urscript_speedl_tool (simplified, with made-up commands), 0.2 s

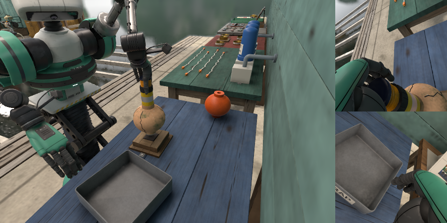R -331 429 415, -6 100 4, 86 7 -51, 96, tips 15 -12 123, 21 106 124, 4 106 125, -13 107 122, -28 104 102. L -91 314 702, 0 100 1, -1 1 -100, 63, tips 15 -6 124, 22 -85 125, 3 -85 125, -12 -85 122, -28 -87 109. Base. Camera 1335, -2 53 85, 100 3 0

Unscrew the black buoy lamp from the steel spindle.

right: speedl(in_tool([0.000, 0.000, 0.000, 0.00, 0.00, 0.00]), a=5)
right: rq_move(0)
right: set_thumb([0.000, 0.000, 0.000])
right: set_index([0.000, 0.000, 0.000])
right: set_middle([0.000, 0.000, 0.000])
right: set_ring([0.000, 0.000, 0.000])
right: set_little([0.000, 0.000, 0.000])
left: speedl(in_tool([-0.007, 0.005, 0.000, 0.00, 0.00, 0.00]), a=5)
left: rq_move(88)
left: set_thumb([0.000, 0.000, 0.000])
left: set_index([0.000, 0.000, 0.000])
left: set_middle([0.005, 0.000, 0.000])
left: set_ring([0.000, 0.000, 0.000])
left: set_little([0.004, -0.005, 0.001])
set_base([0.000, 0.000, 0.00])
